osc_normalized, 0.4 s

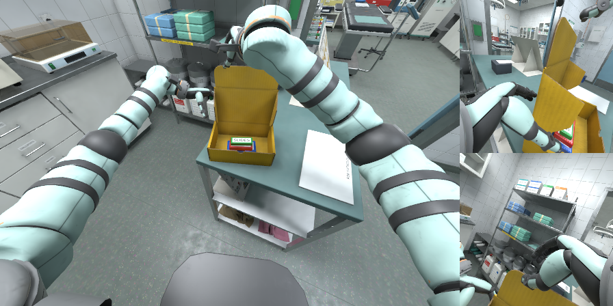R 626 75 1173, 45 45 -77, 87 0 50, 34, tips 13 16 104, 18 63 105, 3 63 105. L 620 122 1000, -51 -64 -58, -79 61 2, 81, tips 12 10 103, 18 -87 105, 4 -89 105. Base. Camera 152 10 1343, 62 8 -78, 11 -99 -2

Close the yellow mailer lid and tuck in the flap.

[0.009, 0.001, -0.142, 0.000, 0.000, 0.000, 0.35, -0.001, 0.027, 0.000, 0.000, -0.025, 0.000, 0.000, -0.025, 0.000, -0.040, -0.038, 0.001, 0.000, 0.000, 0.000, -1.00, 0.000, 0.000, 0.000, 0.000, 0.000, 0.000, 0.000, 0.000, 0.000, 0.000, 0.000, 0.000]
